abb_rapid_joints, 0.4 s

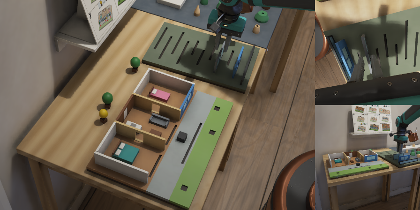R joints 34 1 111 0 68 72, 545 -325 850, 0 0 -100, 96 -27 0, 18. Camera 702 811 1830, 2 -66 -75, -99 -9 5
MoveAbsJ [33.9,0.7,110.7,0.0,68.3,71.8], vmax, fine, tool0;
g_MoveTo 18.2;

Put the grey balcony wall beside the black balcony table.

MoveAbsJ [33.9,1.6,112.9,0.0,65.2,71.8], vmax, fine, tool0;
